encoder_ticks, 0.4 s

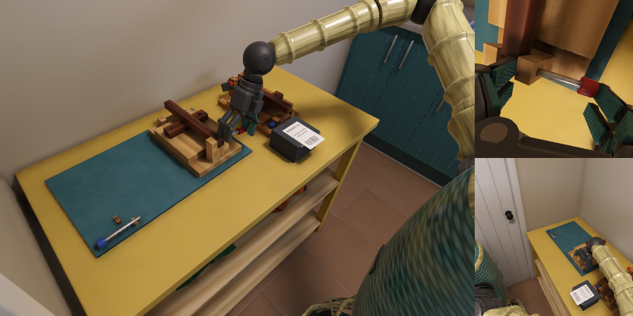R joints 122 53 55 117 112 58 60, 667 -181 96, 5 31 -95, -13 -94 -32, 98. Torso joints 532. Base. Camera 278 366 670, 40 -58 -71, -80 -60 4
3436,2649,2668,3376,3328,2702,2732,98,532,0,0,2048

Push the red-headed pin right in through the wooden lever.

3467,2599,2652,3368,3315,2761,2776,82,531,0,0,2048
